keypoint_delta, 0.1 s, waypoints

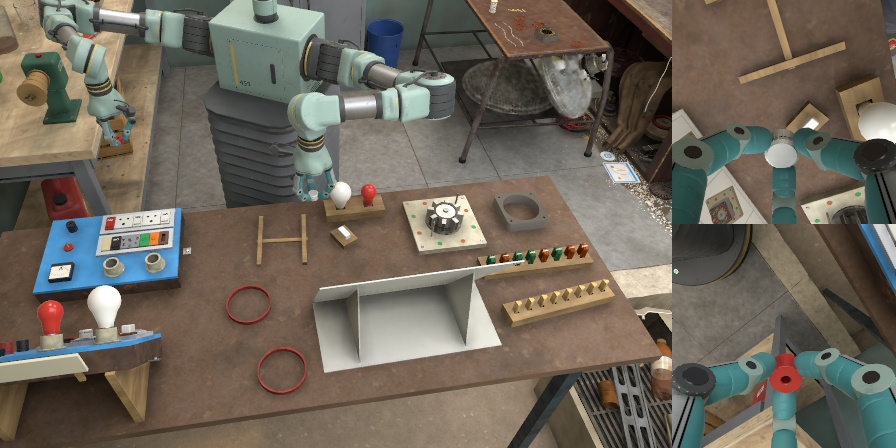R -588 905 1160, 1 100 -1, -86 0 -51, 17, tips 0 -15 146, 14 9 146, -14 9 146. L -51 902 946, 0 100 0, -26 0 96, 19, tips 0 16 146, 16 -9 146, -16 -9 146. Base. Camera 1903, 0 73 68, 100 -1 0

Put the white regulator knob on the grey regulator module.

R499500501488501491513500506t501509495i486492493m510495495 L499500500504500487497500514t500491495i488507493m512507493 B537417500
